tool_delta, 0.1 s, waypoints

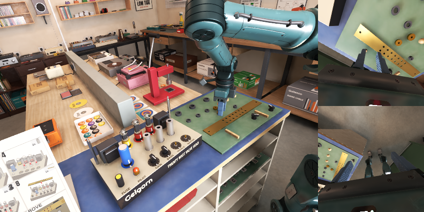R 720 218 822, 0 100 0, 98 0 -21, 110. L 221 437 634, -1 100 1, 53 0 85, 30. Base. Camera 542, -6 52 85, 99 12 0

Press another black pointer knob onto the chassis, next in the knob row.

R500500500 L457564518499500489500 B501500499
